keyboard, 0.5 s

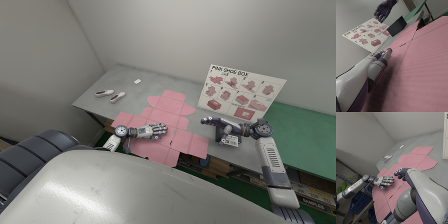R 210 518 234, -88 23 -41, -40 7 91, 96, tips 15 -23 117, 22 116 118, 4 117 119, -13 117 115, -28 114 95. L -90 714 286, 41 91 11, -88 42 -23, 29, tips 55 -104 74, 26 -144 97, 5 -153 102, -18 -145 98, -39 -121 88. Base. Head 21 56. Camera 1531, 0 83 56, 100 0 0

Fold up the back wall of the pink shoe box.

L> d2 f20 w5 i8 q1 l3
